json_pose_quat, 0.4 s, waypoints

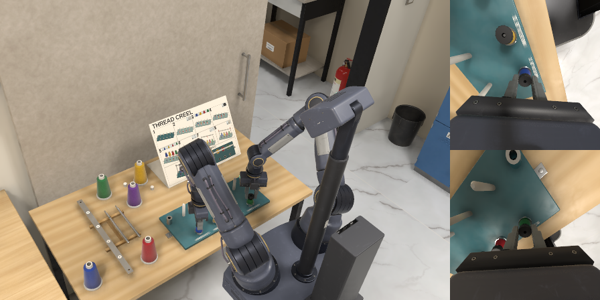R 403 -139 68, 0 -1 -100, -59 -81 1, 27. L 403 132 68, 0 0 -100, -89 46 0, 27. Base. Camera -525 847 1436, 58 -51 -64, -62 -78 7
{"right": {"position": [0.403, -0.139, 0.068], "rotation": [0.003, 0.951, -0.308, 0.000], "gripper": 0.027}, "left": {"position": [0.403, 0.132, 0.068], "rotation": [0.001, 0.521, -0.854, -0.001], "gripper": 0.027}, "base": [0.000, 0.000, 0.000]}

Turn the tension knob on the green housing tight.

{"right": {"rotation": [0.003, 0.851, -0.525, 0.000], "gripper": 0.012}, "left": {"position": [0.403, 0.132, 0.067], "rotation": [0.002, 0.316, -0.949, 0.002], "gripper": 0.012}}
